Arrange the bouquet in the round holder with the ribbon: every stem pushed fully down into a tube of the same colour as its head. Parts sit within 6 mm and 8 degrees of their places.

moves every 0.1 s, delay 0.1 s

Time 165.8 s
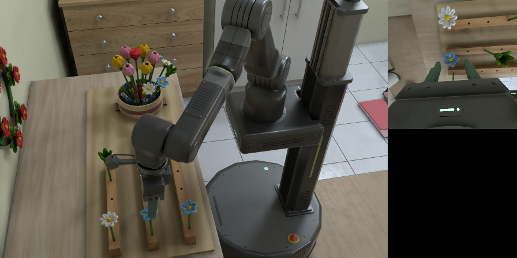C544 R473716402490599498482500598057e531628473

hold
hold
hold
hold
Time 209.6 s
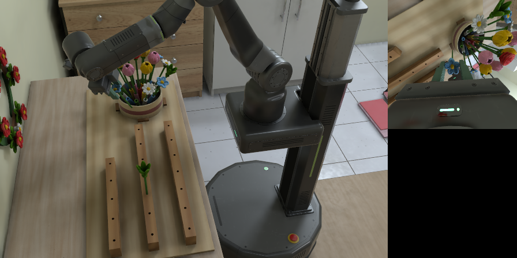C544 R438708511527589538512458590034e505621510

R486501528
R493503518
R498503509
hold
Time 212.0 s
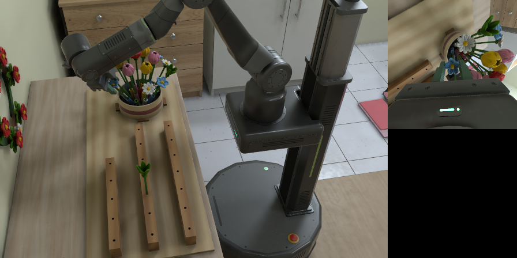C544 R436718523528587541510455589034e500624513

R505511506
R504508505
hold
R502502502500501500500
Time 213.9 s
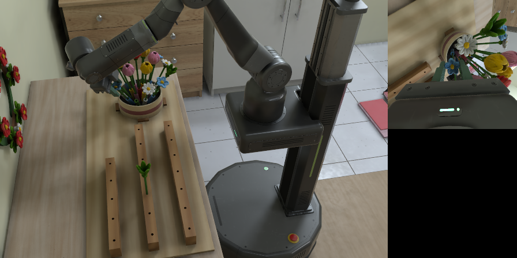C544 R437721525528587541511455589049e500624514

hold
R500498500
R498491496
R496483492
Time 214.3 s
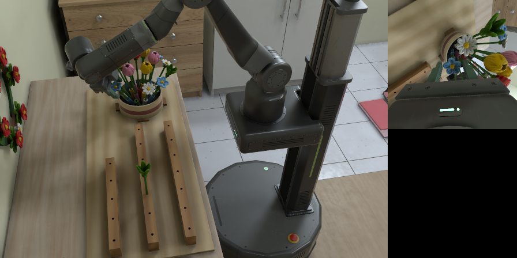C544 R436719524528587541511455589050e500624514

R495479490
R495479489499499500503
R499485485497497501500
R504491478494496503500
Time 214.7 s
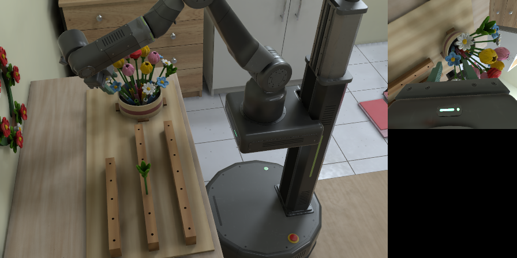C544 R434711519527588539510457590050e502623513

R511494465491494504500
R516496454490492505500
R519498448489492505500
R520498447489493505500
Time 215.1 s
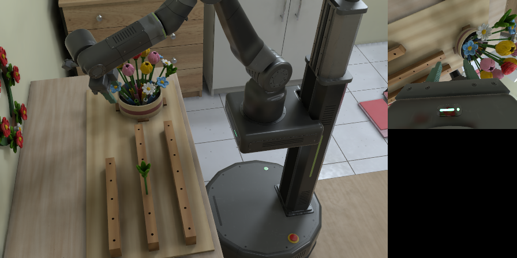C544 R440710500517594529502470595053e511618509

R520498447489493505500
R521499447489493505500
R520499447489493505500
R520499447490493504500
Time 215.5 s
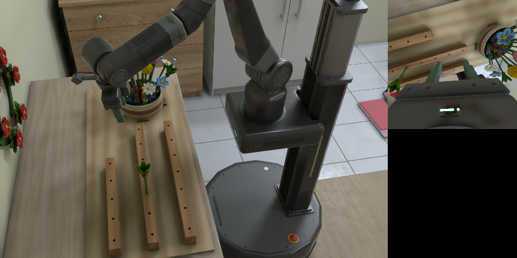C544 R449709477507599515494485599053e521614506

R521498447490493504500
R522498447490494504500
R522498448492495503500
R521498450494496502500
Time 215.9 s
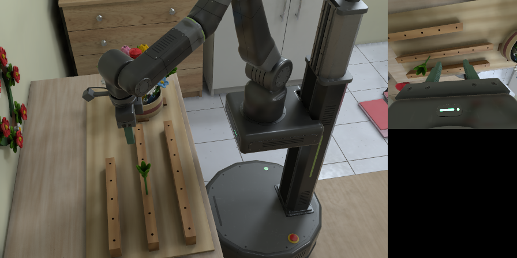C544 R458709454501600503485497599053e527613501

R520500454
R519504461
R514508473
R508508485
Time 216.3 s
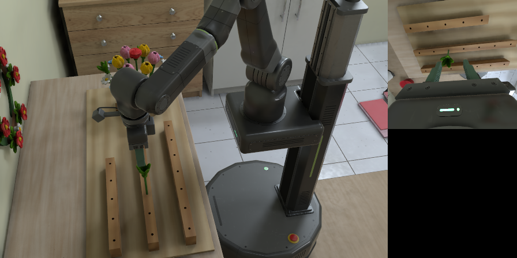C544 R465711437500600501483499599053e529616494

R503505495
R501501499
R501499501
hold
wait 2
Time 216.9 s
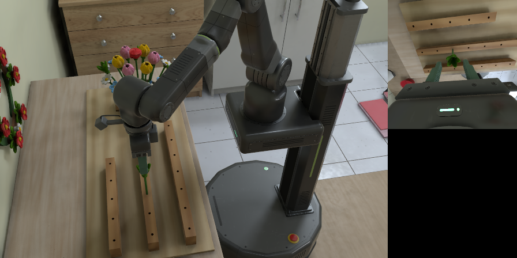C544 R466712435500600500483500599053e529616492

R500499502
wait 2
R501500502
R502509502
R502519502
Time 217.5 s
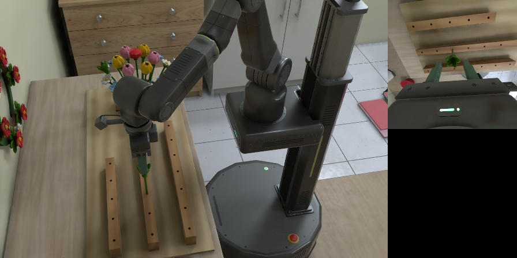C544 R466713436500600500483500599053e528617492

R502522501
R501518501
R501510502
R501503502
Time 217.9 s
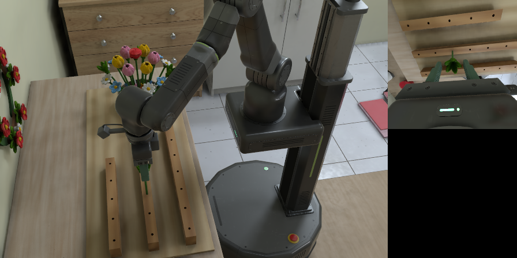C544 R466721436501600500483500599053e527618490

hold
R500499501500500501476
hold
hold
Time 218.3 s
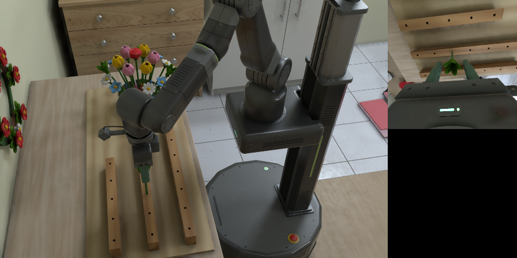C544 R466722436500600500483500599053e527618490

R501499501
hold
hold
hold
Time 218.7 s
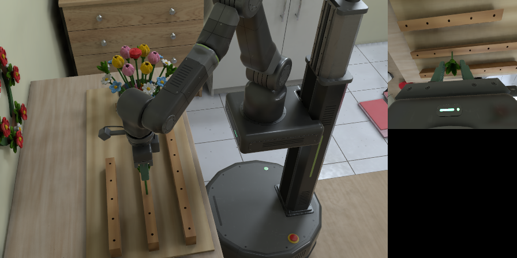C544 R466722436500600500483500599033e527618490

hold
hold
R501488501500500500497
R501477501
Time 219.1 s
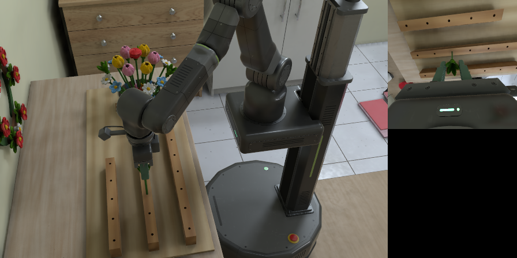C544 R466720436500600500483499599031e527618490

R501470501
R501472503
R499477508502500499500
R497484517505500499500
